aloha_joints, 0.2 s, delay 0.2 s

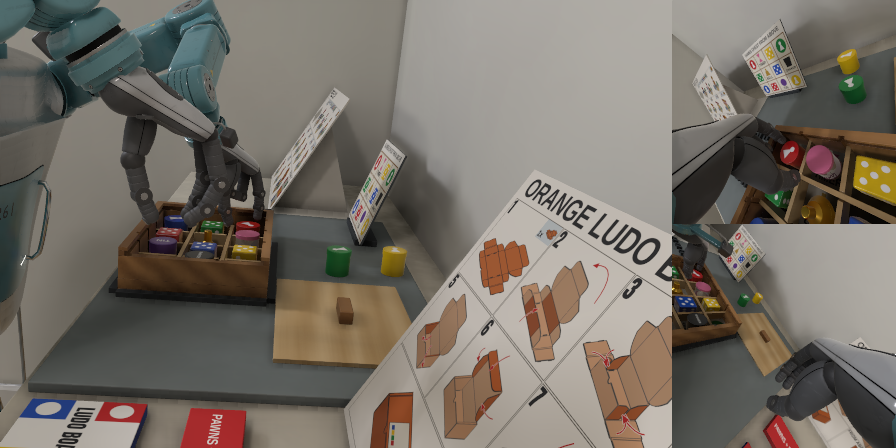R joints 127 84 -75 128 97 -83 26, 456 -319 186, 0 -1 -100, 94 34 0, 22, tips 15 29 124, 21 65 125, 4 65 125. L joints 138 7 -110 108 95 -98 146, 495 63 80, 0 -1 -100, -60 -80 1, 23, tips 16 -31 124, 21 -97 125, 5 -40 64. Torso joints 129. Base. Camera 557 -915 347, 10 96 -26, 99 -8 10
[2.411, 0.128, -1.914, 1.885, 1.655, -1.717, 2.553, 0.23, 0.016, -0.031, 0.124, 0.021, -0.097, 0.125, 0.005, -0.040, 0.064, 2.221, 1.472, -1.301, 2.231, 1.689, -1.440, 0.461, 0.22, 0.015, 0.029, 0.124, 0.021, 0.065, 0.125, 0.004, 0.065, 0.125, 0.129, 0.000, 0.000, 0.000]

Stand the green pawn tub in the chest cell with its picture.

[2.401, 0.033, -1.870, 1.837, 1.722, -1.698, 2.607, 0.22, 0.016, -0.033, 0.124, 0.021, -0.097, 0.125, 0.005, -0.040, 0.064, 2.223, 1.470, -1.299, 2.231, 1.691, -1.443, 0.463, 0.22, 0.015, 0.029, 0.124, 0.021, 0.065, 0.125, 0.004, 0.066, 0.125, 0.129, 0.000, 0.000, 0.000]
